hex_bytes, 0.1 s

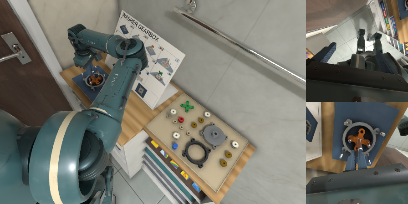R -264 608 590, 0 100 0, -31 0 -95, 6. L -593 226 286, 0 100 0, 100 0 2, 110. Base. Camera 679, 6 82 57, 100 -8 0

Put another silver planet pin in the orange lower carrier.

8067FE815800800800FF6800800800800800800000800800800
